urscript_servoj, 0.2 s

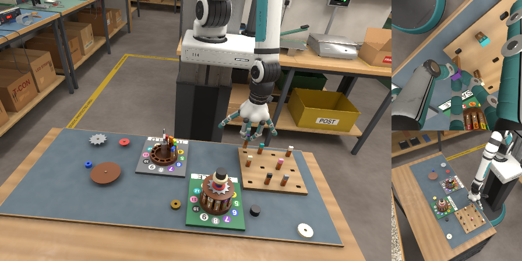R joints -27 31 131 0 18 30, 399 174 106, 0 0 -100, 100 -5 0, 6, tips 0 -12 146, 101 -33 139, 6 8 147, -7 9 146, -101 -33 138. Torso joints 819. Base. Camera 1102 -19 639, -80 0 -60, -6 99 8
servoj([-0.4699, 0.5374, 2.2844, 0.0079, 0.3140, 0.5155])
rq_move(245)
set_thumb([0.000, -0.012, 0.146])
set_index([0.101, -0.033, 0.139])
set_middle([0.006, 0.008, 0.147])
set_ring([-0.007, 0.009, 0.146])
set_little([-0.101, -0.033, 0.138])
set_torso([0.819])
set_base([0.000, 0.000, 0.0000])

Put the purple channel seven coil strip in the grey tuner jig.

servoj([-0.3913, 0.4651, 2.3019, 0.0014, 0.3722, 0.7045])
rq_move(255)
set_thumb([0.000, 0.001, 0.139])
set_index([0.100, -0.032, 0.140])
set_middle([-0.001, -0.001, 0.140])
set_ring([0.000, 0.000, 0.140])
set_little([-0.095, -0.031, 0.142])
set_base([0.000, 0.000, 0.0001])
